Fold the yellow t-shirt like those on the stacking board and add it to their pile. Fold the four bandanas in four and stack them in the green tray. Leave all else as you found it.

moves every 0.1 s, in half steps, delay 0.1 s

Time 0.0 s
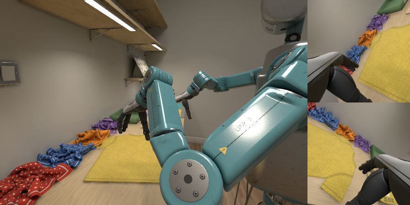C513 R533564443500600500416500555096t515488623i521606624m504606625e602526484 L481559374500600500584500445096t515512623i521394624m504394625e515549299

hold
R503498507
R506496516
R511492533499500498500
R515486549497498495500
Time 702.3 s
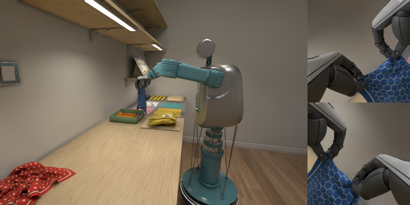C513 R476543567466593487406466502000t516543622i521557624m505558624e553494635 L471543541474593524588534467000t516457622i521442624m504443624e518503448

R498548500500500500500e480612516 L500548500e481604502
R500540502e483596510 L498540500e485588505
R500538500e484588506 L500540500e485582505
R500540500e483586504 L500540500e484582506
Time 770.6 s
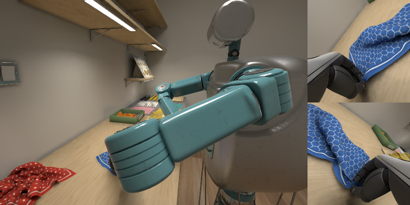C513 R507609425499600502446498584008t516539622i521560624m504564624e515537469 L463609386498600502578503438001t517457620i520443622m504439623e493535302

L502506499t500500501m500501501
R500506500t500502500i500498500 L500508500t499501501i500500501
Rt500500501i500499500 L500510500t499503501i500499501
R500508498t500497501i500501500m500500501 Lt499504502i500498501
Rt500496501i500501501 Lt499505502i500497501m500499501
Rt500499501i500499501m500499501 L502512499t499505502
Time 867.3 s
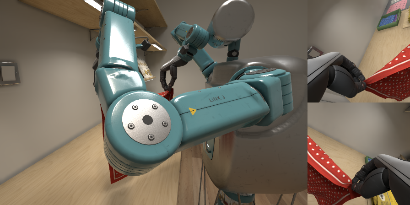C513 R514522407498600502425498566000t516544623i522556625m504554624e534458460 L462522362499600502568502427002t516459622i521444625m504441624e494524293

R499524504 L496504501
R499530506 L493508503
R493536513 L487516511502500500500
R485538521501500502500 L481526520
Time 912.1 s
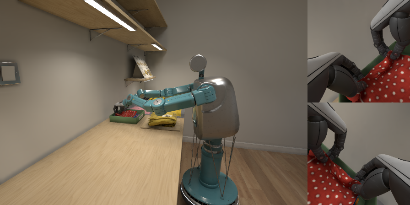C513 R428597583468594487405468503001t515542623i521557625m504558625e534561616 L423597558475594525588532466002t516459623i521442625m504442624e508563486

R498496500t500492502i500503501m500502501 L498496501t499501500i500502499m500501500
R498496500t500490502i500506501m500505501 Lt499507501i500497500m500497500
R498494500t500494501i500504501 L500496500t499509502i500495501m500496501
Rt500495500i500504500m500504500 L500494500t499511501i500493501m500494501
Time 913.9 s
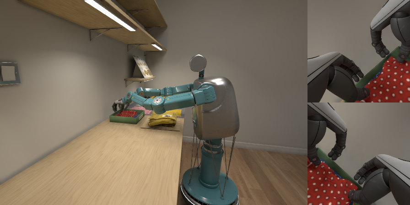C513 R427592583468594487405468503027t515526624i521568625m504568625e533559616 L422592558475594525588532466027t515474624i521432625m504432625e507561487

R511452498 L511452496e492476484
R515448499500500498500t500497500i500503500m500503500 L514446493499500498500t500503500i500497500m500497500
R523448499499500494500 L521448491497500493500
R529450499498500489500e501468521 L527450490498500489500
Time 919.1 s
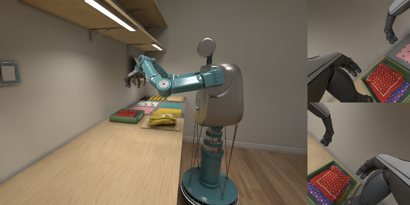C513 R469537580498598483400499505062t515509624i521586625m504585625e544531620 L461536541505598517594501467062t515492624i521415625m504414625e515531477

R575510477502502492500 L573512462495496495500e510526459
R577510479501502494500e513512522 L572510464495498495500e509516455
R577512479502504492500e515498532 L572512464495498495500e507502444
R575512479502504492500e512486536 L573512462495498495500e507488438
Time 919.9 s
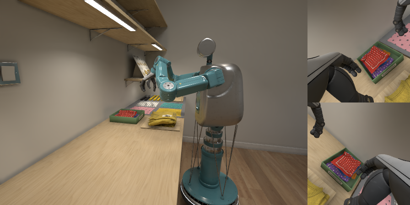C513 R501541571505599486401507510062t515509624i521586625m504586625e549532630 L491541525509599511596495472063t515492624i521414625m504414625e518533453

R559508483501502494500e504472517 L559510469495498495500e511470455
R546508486501502494500e504476511 L545506476497498495500e510476467
R533506491e503480507 L530504485e507482477
R520502494e501488504 L518502492e505488487
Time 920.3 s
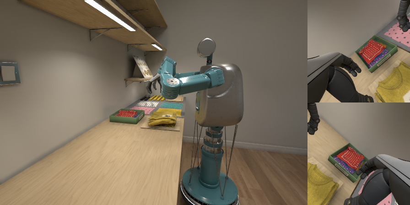C513 R512543568508599487401510512062t515509624i521586625m504586625e550526634 L503543519512599509596491474063t515492624i521414625m504414625e520527443

hold
R500500500
hold
hold
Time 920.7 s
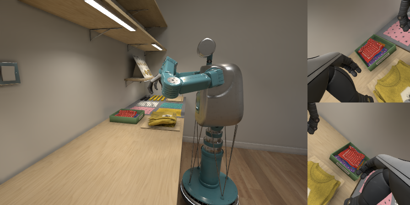C513 R514543567508599487401510512062t515509624i521586625m504586625e551525635 L504543518512599509596491473063t515492624i521414625m504414625e521526442

R500508500t501497500i500502500m500502500 L501508496t500503500i500498500m500498500
R501518502498502501500t501494500i500505500m500505500e511500515 L500518490504498501500t500505500i500495500m500495500e511502478
R503530505493502504500e520502527 L500530484508498502500e523510462
R505540505490502506500e526516529 L501540480510496502500
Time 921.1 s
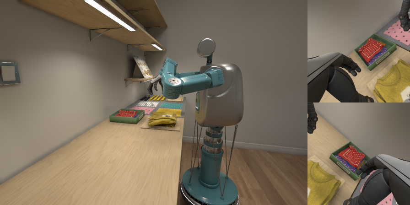C513 R514546568508599486401509513069t515505624i521589625m504589626e551525636 L504546517512599511596491474069t515495624i521411625m504411625e522526440

R504554507488504507500t500499500 L502554474512496501500
R504562509487504509500 L501562469514496501500
R504564509487504509500 L502564467516496504500
R506564508486504509500 L502564467518496504500
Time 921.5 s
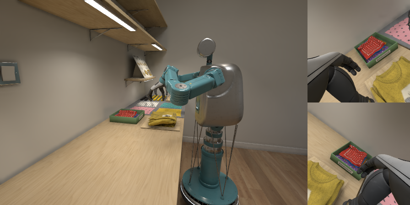C513 R515557569501597478401505515073t515503624i521590625m504590625e558531642 L504557512510598520597495476072t515497624i521410625m504410625e530532429

R506566510486504509500 L502566467518496504500
R506564510486504509500 L502564467516496502500
R504558507488504507500 L503558472514496501500
R504548507490504506500 L501548478512496503500
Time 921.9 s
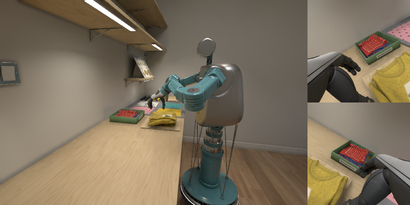C513 R516570570495595468402501517073t515503624i521590625m504590625e568541648 L505570506507595531598500478072t515497624i521410625m504410625e544536416

R503536505493504504500 L500536484508496502500
R501524504495502503500 L501524488506498501500
R500514500 L502512492
R500504500500500502500
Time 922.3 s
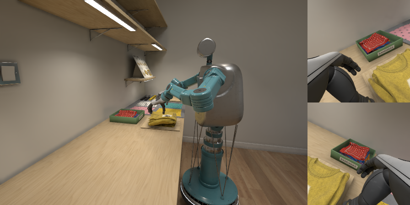C513 R516577571492593464402499519073t515503624i521590625m504590625e575546650 L505577503505593537598502480072t515497624i521410625m504410625e551535411

hold
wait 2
R500502500t500506500i500495500m500495500 L498502500t500494500i500505500m500505500
R500504502 L498504500
R500506502i500495500m500495500 L498508500i500505500m500505500
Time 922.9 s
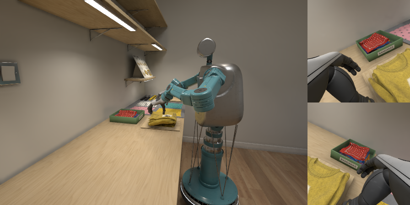C513 R516577571491593464402498519071t515504624i521590625m504590626e575547650 L505577503505593537598502480071t515496624i521410625m504410625e552535411

R500508502t500501500i500499500m500499500 L496510499t500499500i500501500m500501500
R500510502t500505500i500496500m500498500 L496512499t501495500i500503500m500502500
R500510502t500503500i500497500m500497500 L496512499502500499500t500498500i500503500m500503500
R500510502498500500500t500505500i500497500m500498500 L496510499t500496500i500503500m500502500
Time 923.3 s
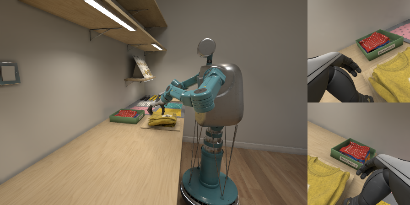C513 R516579571491593464402498519061t515509624i521585625m504585626e576548650 L504579502505593537598502480061t515491624i521415625m504415625e552536411

R500510500t499500500 L496510499t499500500i500501500
R500510500m500499500 L496512499t500501500m500501500
R500512500t500499500 L496512501t500501500
R498512501500500502500 L496512501
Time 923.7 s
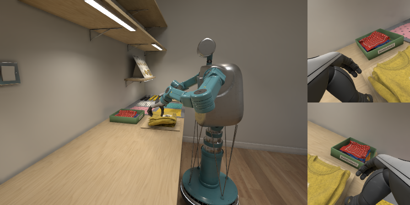C513 R516581572491592463402498519056t515512624i521582625m504583626e577548650 L504582502506592538598502480056t515488624i521418625m504417626e553536411

R498510501 L498512500502500500500
R500510500 L498512500
R502510500498500500500 L498512500
R500512500 L498512501
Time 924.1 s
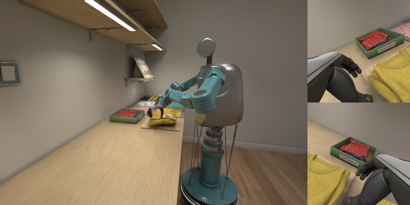C513 R516583572490592463402498519056t515511624i521582625m504582626e578549650 L503584502506592538598502480057t515489624i521418625m504417626e553537411

R500510500 L498512501
R500510500 L496512499502498500500
R500510500 L496512499
R500512500 L498512500
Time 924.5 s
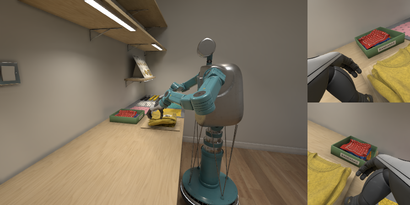C513 R516586572490592462402498519056t515511624i521582625m504582626e579550650 L502587503506592539598502481057t515489624i521418625m504417626e553539411

R500512500498500500500 L500512502
R500512500 L500512500
R500510500 L498510500502500499500
R500510500500500502500 L498512500
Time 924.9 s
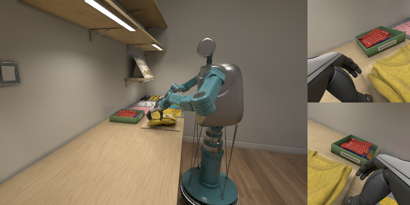C513 R516588572491592461402498519056t515511624i521582625m504582626e580551650 L502589503505592539598502481057t515489624i521418625m504417626e553540412

R500510500 L498512500
R500512500 L500512502
R500510500 L500512502
R500510500 L500512502
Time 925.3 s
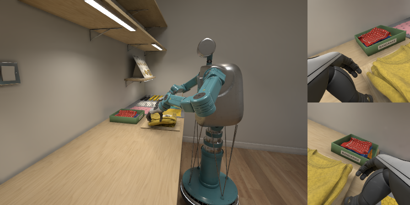C513 R516590572490591461402498519056t515511624i521582625m504582626e581553650 L502592503506591540598502481057t515489624i521418625m504417626e554541412

R500512500 L500512500e498498501
R500512498 L500512502
R499510498 L500510502
R499510498 L501512502
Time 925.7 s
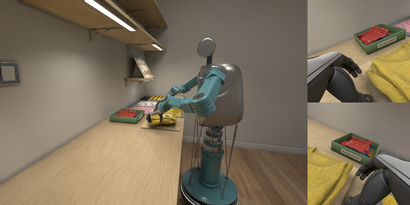C513 R516593572490591461402497519056t515511624i521582625m504582626e582553650 L502594503506591540598502481057t515489624i521418625m504417626e553541412

R500512498 L502512500
R501512496 L501512502
R499510496 L500512502
R499510496 L499512504
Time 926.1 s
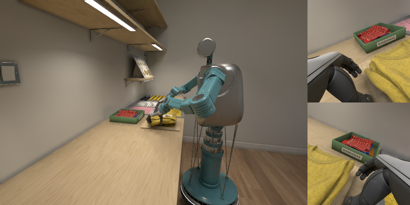C513 R516595571490591461402498519056t515511624i521582625m504582626e582555649 L502596503506591540598502481057t515489624i521418625m504417626e553542413

R499510496 L501510504
R498506491 L504504509
R498502489 L504500511
R496500489 L502500511
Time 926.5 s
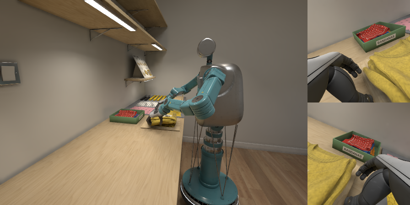C513 R515597570490591461402498519056t515511624i521582625m504582626e582556648 L502598504506591540598502481057t515489624i521418625m504417626e553544414

R496498489 L502500511
R496498489 L501498513
R498498489 L503498513
R498500489 L504498511
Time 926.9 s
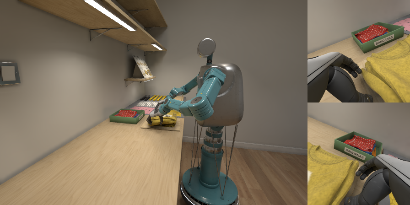C513 R515596567490591461402498519056t515511624i521582625m504582626e580557646 L502598507506591540598502481057t515489624i521418625m504417626e552546415

R498500489 L504500511
R498498489 L501500513
R497498487 L501498513
R497498487 L502498511
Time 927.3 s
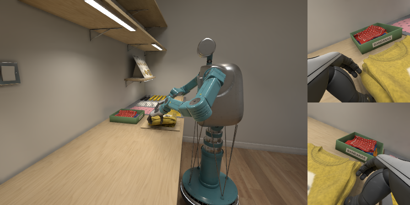C513 R514596565490591461402498519056t515511624i521582625m504582626e579558644 L503598509506591541598502481057t515489624i521418625m504417626e551548417

R498498489 L504498511
R498498491 L504498511
R498498489 L502496511
R498498489 L501496513
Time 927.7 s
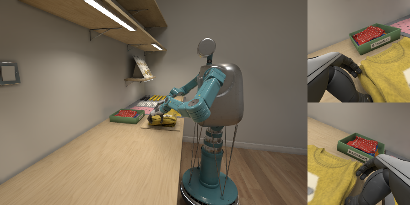C513 R514596563490591461402498519056t515511624i521582625m504582626e577559642 L504598512506591540598502481057t515489624i521418625m504417626e550549418

R498498489 L503496513
R498498491e489498493 L503496513
R498500491e489498495 L504496511i501501500
R498500491 L502496509
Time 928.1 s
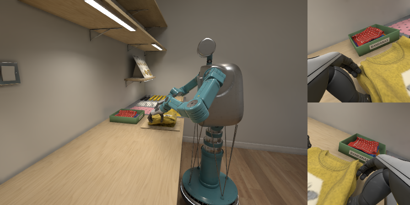C513 R514595561490591461402498519056t514511624i521582625m504582626e575559641 L504597514506591540598502481057t515489624i520417625m504417626e549551420

L503498507t501500500
hold
hold
hold
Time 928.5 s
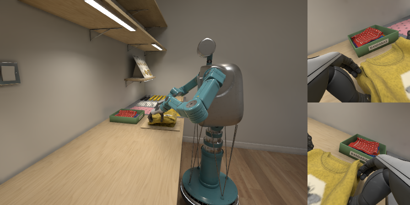C513 R513595560490591461402497519056t515511624i521582625m504582625e574559640 L504596515506591540598502481056t515489624i521418625m504418626e548551421

Rm500501500
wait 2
R500498502 L500498500
R501496506 L500494498500502500500
R501492513498502500500 L499488494
R504488517 L498484489
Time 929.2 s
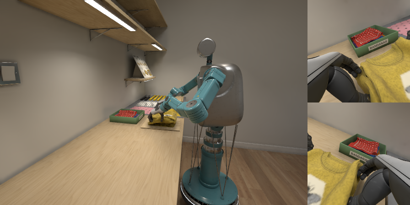C513 R513595560490591461402497519057t515511624i521582625m504583625e574559641 L504596515506591540598502481056t515489624i521418625m504418626e548551421

R504484519 L498480483
R503480523 L496476481
R505476522 L494474480
R505476522 L494476480
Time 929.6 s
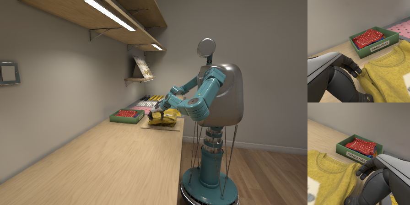C513 R514592564490591460402498520057t515511624i521582625m504583625e576557644 L504592512506591540598502480056t515489624i521418625m504418626e549547418

R504476519 L495476478
R502474517 L494474480
R503472513 L495472485
R502470511t500497500i500503500m500502500 L499470487t500503500i500497500m500497500
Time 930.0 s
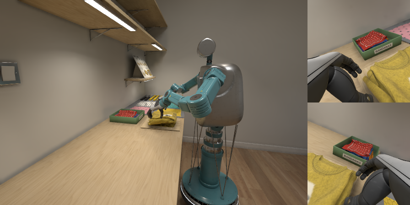C513 R515587568490591460402498520057t515511624i521582625m504583625e578553648 L503586508506591540598502480056t515489624i521418625m504418626e550542414

R501470506505500497500m500503500 L502470492496500499500
R500468500507500496500i500503500 L503468497492502500500
R499468496510500494500 L504468501488502499500
R499468496510500494500e465476490 L504468501488500499500
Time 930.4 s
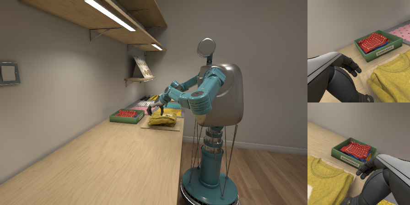C513 R515580570491592462402499520061t515509624i521585625m504585625e576550648 L503580506506592538598502480061t515491624i521415625m504415626e550539413

R499468496510500494500 L505468503490500498500
R499468496510500494500 L505468503490500498500
R497468493510500494500 L507468506490500498500e474490516
R498468491507500496500 L506468508490500500500e471490518
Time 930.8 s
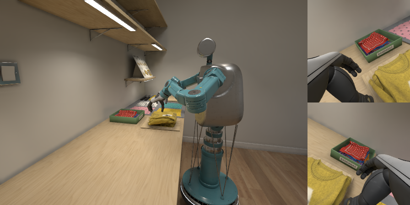C513 R515574569495595469402502520062t515508624i521585625m504586625e569546646 L504573506508595531598499480062t515491624i521415625m504415625e545538416

R500472492507498496500 L506472508490500500500
R500478492507498497500 L508478508492500498500
R499484494505500497500 L504484507
R499488496 L503490505498500500500
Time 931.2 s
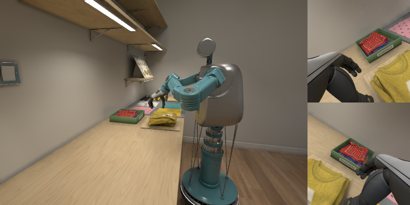C513 R515568568498597474402503519062t515508624i521585625m504586625e563542642 L505568507508597524598497480062t515491624i521415625m504415626e540536420

hold
hold
hold
R497500495502496500500t500506500i500494500m500494500 L499500498500504502500t500494500i500506500m500506500
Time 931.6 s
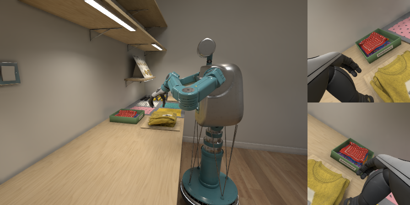C513 R515566567499597475402504520062t515508624i521585625m504586625e561541641 L506566508508597523598497480062t515491624i521415625m504415625e539536421

R496500489501492502500i500490500m500489500 L495500495500508502500t500488500i500512500m500511500
R494500480501484502500i500495500m500495500 L493500488501514504500t500488500i500512500m500512500
R492502473503478503500t500504500i500495500m500495500 L492500484503520507500t500493500i500507500m500507500
R489502467503474505500t500504500 L488502481502526509500m500502500
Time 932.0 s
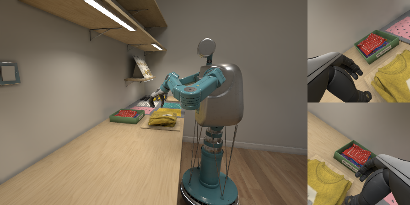C513 R514566564500597476401503512049t515514624i521578625m504578625e560541640 L505566506508597523596499473040t515481624i521426625m504426626e541535419

R488502462503470507500t500504500m500497500 L485502478502530509500t500501500i500502500m500502500
R486502462504468507500t500501500i500498500m500499500 L485504478502532509500t500497500i500503500m500503500
R486502462505468505500t500506499i500495499m500497499 L486504480504532511500m500502500
R488504462505468505500t500501500i500499500m500499500 L488504481504532511500t500492499i500505499m500503499
